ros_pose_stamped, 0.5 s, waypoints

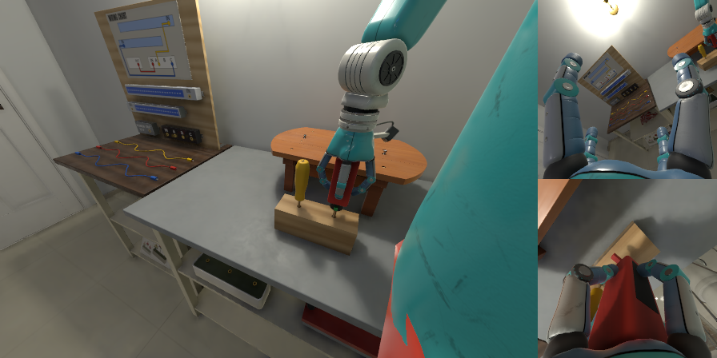R 228 -405 152, -1 0 -100, -26 97 0, 35, tips 0 -24 123, 24 0 122, 0 25 123, -25 0 122. L 450 348 578, 34 -94 -7, -94 -34 5, 126, tips 0 73 123, 73 0 123, 0 -73 123, -73 0 123. Base. Head -49 31. Camera 135 -68 366, 56 -64 -52, -75 -66 0
right_pose: {position: {x: 0.2279, y: -0.4048, z: 0.1524}, orientation: {x: 0.129, y: -0.992, z: -0.002, w: 0.005}}
right_gripper: {position: 0.0355}
right_thumb: {thumb_x: 0.0000, thumb_y: -0.0235, thumb_z: 0.1226}
right_index: {index_x: 0.0243, index_y: 0.0000, index_z: 0.1224}
right_middle: {middle_x: 0.0000, middle_y: 0.0254, middle_z: 0.1225}
right_ring: {ring_x: -0.0247, ring_y: 0.0000, ring_z: 0.1225}
left_pose: {position: {x: 0.4499, y: 0.3480, z: 0.5779}, orientation: {x: 0.609, y: -0.406, z: 0.549, w: 0.405}}
left_gripper: {position: 0.1261}
left_thumb: {thumb_x: 0.0000, thumb_y: 0.0727, thumb_z: 0.1231}
left_index: {index_x: 0.0728, index_y: 0.0000, index_z: 0.1231}
left_middle: {middle_x: 0.0000, middle_y: -0.0728, middle_z: 0.1231}
left_ring: {ring_x: -0.0728, ring_y: 0.0000, ring_z: 0.1231}
base: {forward: 0.0000, left: 0.0000, turn_left: 0.000}
head: {pan: -0.849, tilt: 0.550}

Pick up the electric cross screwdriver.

right_pose: {position: {x: 0.2288, y: -0.4047, z: 0.1851}, orientation: {x: 0.129, y: -0.992, z: -0.001, w: 0.005}}
right_gripper: {position: 0.0205}
right_thumb: {thumb_x: 0.0000, thumb_y: -0.0007, thumb_z: 0.1097}
right_index: {index_x: -0.0077, index_y: 0.0000, index_z: 0.1023}
right_middle: {middle_x: 0.0000, middle_y: -0.0077, middle_z: 0.1020}
right_ring: {ring_x: 0.0084, ring_y: 0.0000, ring_z: 0.1023}
left_pose: {position: {x: 0.4500, y: 0.3481, z: 0.5779}, orientation: {x: 0.608, y: -0.406, z: 0.549, w: 0.404}}
base: {forward: 0.0000, left: 0.0000, turn_left: 0.001}
